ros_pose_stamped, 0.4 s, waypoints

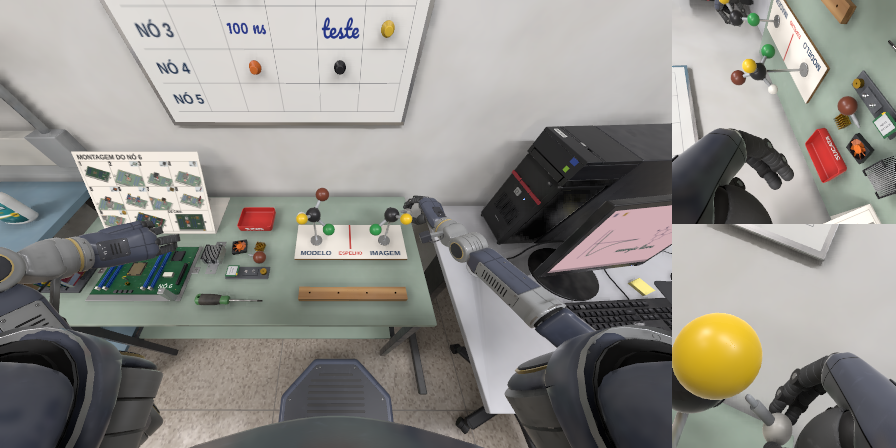R 604 -250 925, 52 35 -78, 83 1 55, 21, tips 15 29 124, 24 65 125, 6 65 125, -10 42 56, -22 42 51. L 385 419 1072, 63 31 -71, -31 94 13, 47, tips 15 -16 124, 23 -78 125, 7 -78 125, -10 -41 66, -22 -39 60. Base. Head 0 53. Camera 107 0 1512, 61 0 -80, 0 -100 0
right_pose: {position: {x: 0.6043, y: -0.2504, z: 0.9254}, orientation: {x: 0.626, y: 0.707, z: 0.318, w: 0.083}}
right_gripper: {position: 0.0209}
right_thumb: {thumb_x: 0.0147, thumb_y: 0.0289, thumb_z: 0.1241}
right_index: {index_x: 0.0242, index_y: 0.0650, index_z: 0.1253}
right_middle: {middle_x: 0.0060, middle_y: 0.0645, middle_z: 0.1247}
right_ring: {ring_x: -0.0101, ring_y: 0.0424, ring_z: 0.0561}
right_little: {little_x: -0.0217, little_y: 0.0415, little_z: 0.0514}
left_pose: {position: {x: 0.3850, y: 0.4186, z: 1.0718}, orientation: {x: -0.122, y: 0.916, z: 0.122, w: 0.363}}
left_gripper: {position: 0.0473}
left_thumb: {thumb_x: 0.0149, thumb_y: -0.0156, thumb_z: 0.1244}
left_index: {index_x: 0.0232, index_y: -0.0779, index_z: 0.1253}
left_middle: {middle_x: 0.0067, middle_y: -0.0778, middle_z: 0.1253}
left_ring: {ring_x: -0.0100, ring_y: -0.0406, ring_z: 0.0658}
left_little: {little_x: -0.0216, little_y: -0.0389, little_z: 0.0597}
base: {forward: 0.0000, left: 0.0000, turn_left: 0.000}
head: {pan: -0.001, tilt: 0.918}

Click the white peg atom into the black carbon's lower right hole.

right_pose: {position: {x: 0.5936, y: -0.2412, z: 0.9181}, orientation: {x: 0.624, y: 0.706, z: 0.326, w: 0.083}}
right_gripper: {position: 0.0059}
right_thumb: {thumb_x: 0.0159, thumb_y: 0.0423, thumb_z: 0.1200}
right_index: {index_x: 0.0229, index_y: 0.0572, index_z: 0.1232}
right_middle: {middle_x: 0.0059, middle_y: 0.0601, middle_z: 0.1232}
right_ring: {ring_x: -0.0105, ring_y: 0.0419, ring_z: 0.0564}
right_little: {little_x: -0.0215, little_y: 0.0415, little_z: 0.0509}
left_pose: {position: {x: 0.3849, y: 0.4188, z: 1.0721}, orientation: {x: -0.122, y: 0.916, z: 0.122, w: 0.363}}
left_gripper: {position: 0.0468}
left_thumb: {thumb_x: 0.0148, thumb_y: -0.0157, thumb_z: 0.1244}
left_index: {index_x: 0.0232, index_y: -0.0780, index_z: 0.1253}
left_middle: {middle_x: 0.0066, middle_y: -0.0773, middle_z: 0.1252}
left_ring: {ring_x: -0.0100, ring_y: -0.0407, ring_z: 0.0660}
left_little: {little_x: -0.0214, little_y: -0.0389, little_z: 0.0597}
